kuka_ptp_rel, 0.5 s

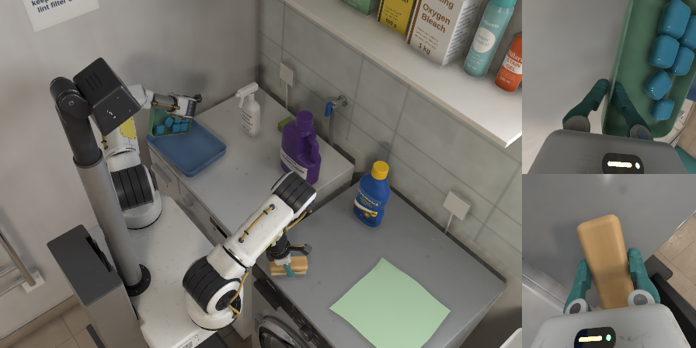R joints -2 61 20 119 -111 35 -23, 391 -96 51, 28 -21 -94, -59 -81 0, 51. L joints 74 72 47 88 47 -65 10, 423 632 197, 8 85 -52, -43 -44 -79, 2. Torso joints 827. Camera -212 -671 1478, 41 49 -77, 78 -63 1

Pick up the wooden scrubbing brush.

R: PTP_REL {A1 12.29, A2 -6.00, A3 -5.07, A4 3.07, A5 -17.49, A6 -9.85, A7 -9.06}
R: GRIP(41.7)
L: PTP_REL {A1 -8.07, A2 3.74, A3 -8.20, A4 2.48, A5 -14.35, A6 -14.69, A7 9.65}
L: GRIP(0.0)
